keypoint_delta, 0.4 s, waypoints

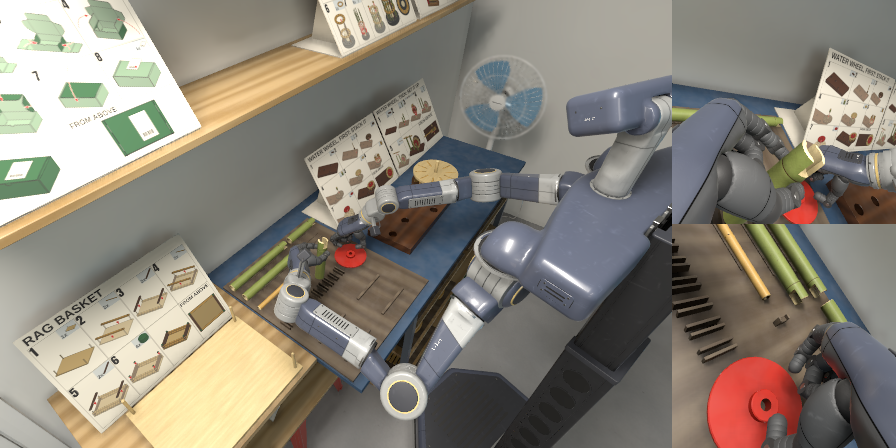R 21 934 901, 0 100 0, -99 0 13, 26, tips 16 19 107, 16 76 107, 7 43 74, -10 40 66, -21 39 59. L -60 773 739, 65 37 66, 71 0 -70, 12, tips 15 -29 124, 15 -66 125, 7 -45 63, -10 -43 56, -22 -42 51. Base. Camera 990, -2 67 74, 100 2 0

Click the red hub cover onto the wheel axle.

R500500500504500499495500501t500500500i500500501m500500500r500500500l500500500 L484514475505455512523455497t502489497i502511497m500500500r500500500l501501500 B500500500
